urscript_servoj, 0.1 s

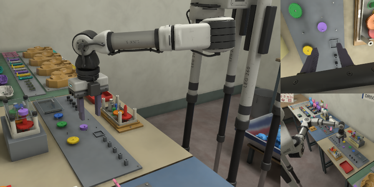R joints -56 98 96 99 82 83 44, 758 63 73, 0 -1 -100, -100 -8 0, 44. Torso joints 611. Base. Camera 1036 792 457, -50 -78 -38, -85 53 3
servoj([-0.9786, 1.7182, 1.6706, 1.7202, 1.4288, 1.4478, 0.7640])
rq_move(153)
set_torso([0.611])
set_base([0.000, 0.000, 0.0000])

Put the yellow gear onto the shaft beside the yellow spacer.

servoj([-0.8954, 1.6720, 1.7101, 1.5290, 1.4591, 1.4306, 0.8704])
